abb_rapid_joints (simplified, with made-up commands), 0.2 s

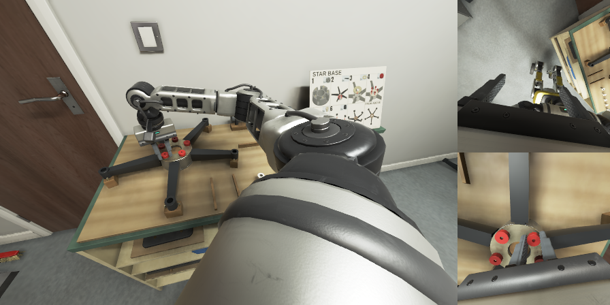R joints 69 54 -66 91 -102 97 -115, 479 -305 83, 0 0 -100, 51 86 0, 24. L joints 169 40 -124 90 -34 115 -136, 295 235 485, 0 0 -100, 0 -100 0, 110. Torso joints 371. Base. Head -60 42. Camera 82 -72 450, 37 -64 -67, -87 -50 0
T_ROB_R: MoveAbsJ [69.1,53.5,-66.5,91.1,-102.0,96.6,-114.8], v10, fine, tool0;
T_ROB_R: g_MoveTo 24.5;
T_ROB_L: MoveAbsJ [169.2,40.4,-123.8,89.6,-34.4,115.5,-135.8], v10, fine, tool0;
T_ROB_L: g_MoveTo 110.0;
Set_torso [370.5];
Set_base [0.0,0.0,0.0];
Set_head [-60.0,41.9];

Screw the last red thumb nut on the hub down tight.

T_ROB_R: MoveAbsJ [67.8,53.3,-64.8,91.2,-102.8,97.2,-85.5], v40, fine, tool0;
T_ROB_R: g_MoveTo 0.4;
Set_head [-59.9,41.9];
